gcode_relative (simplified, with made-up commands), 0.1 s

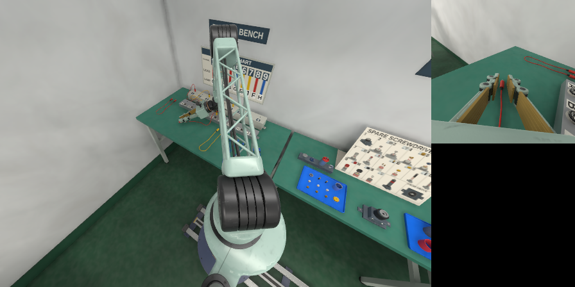R 775 -454 843, 72 51 -46, 58 -82 0, 26. Base. Camera 23 148 1648, 36 -52 -78, -82 -57 0

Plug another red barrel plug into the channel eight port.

G91 G1 X-0.3 Y0.5 Z-4.7
